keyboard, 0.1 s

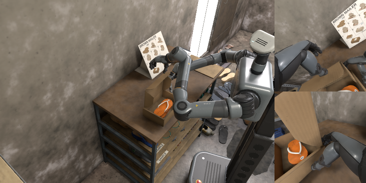R 197 1198 1278, -5 70 -71, -100 0 8, 84, tips 17 -3 124, 28 97 125, 6 97 124, -17 97 121. L 144 950 1246, -11 99 8, 79 14 -60, 62, tips 17 -8 124, 27 -86 125, 6 -86 125, -16 -86 121. Base. Camera 1249, 0 68 73, 100 0 0

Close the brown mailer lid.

R> w1 L> d5 f6 s3
